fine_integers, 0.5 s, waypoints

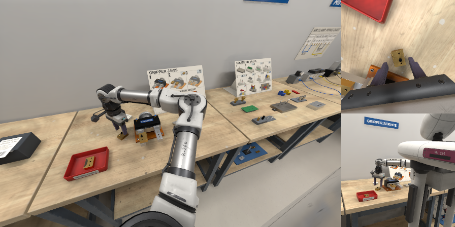R 755 48 932, 0 1 -100, 82 57 0, 56. Base. Camera 250 -33 1385, 73 -31 -61, -39 -92 0
75473,4759,93183,-14518,-27789,-137,5564,0,0,0

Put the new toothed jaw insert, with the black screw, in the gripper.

75563,4886,89527,-14464,-27838,-147,5564,-13,9,0
